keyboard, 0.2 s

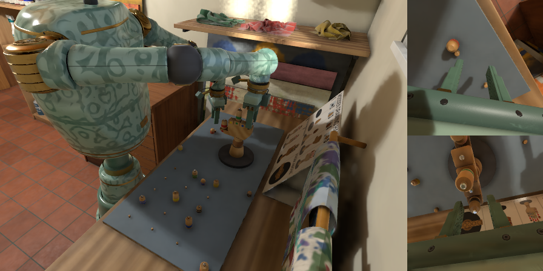R 185 427 701, 0 100 0, 48 0 88, 41. L 73 554 926, 0 100 1, -20 -1 98, 41. Base. Camera 617, 2 58 82, 100 -4 0

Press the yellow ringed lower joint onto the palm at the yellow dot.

-
